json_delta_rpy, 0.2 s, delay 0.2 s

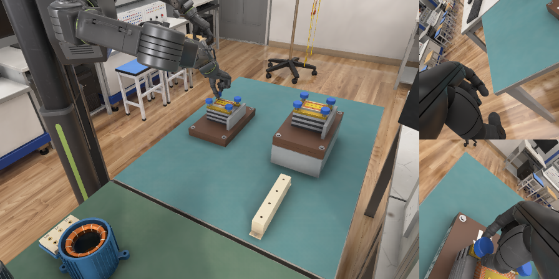R 475 -81 107, 0 0 -100, 77 64 0, 7, tips 3 26 104, 16 53 106, 6 37 59, -8 34 54, -18 34 49. L 454 290 181, 0 0 -100, -93 38 0, 16, tips 14 -20 90, 14 -59 92, 5 -36 62, -8 -34 55, -18 -33 50. Base. Camera 354 -1074 617, 7 81 -58, 99 -11 -3

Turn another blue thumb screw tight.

{"right": {"grip": 0.11, "thumb": {"thumb_x": 1.4, "thumb_y": -20.4, "thumb_z": 6.0}, "index": {"index_x": -3.2, "index_y": 20.4, "index_z": 5.9}}, "left": {"grip": 0.19}}
